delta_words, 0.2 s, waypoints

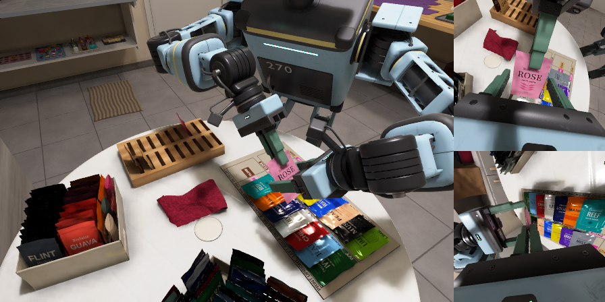R 108 387 413, 46 71 -53, -46 70 54, 5. L 128 409 386, -47 69 55, 76 0 65, 76. Base. Camera 570, 0 66 75, 100 0 0

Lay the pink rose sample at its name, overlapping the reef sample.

R right 0 open 1 L right 1 close 16 B500500500
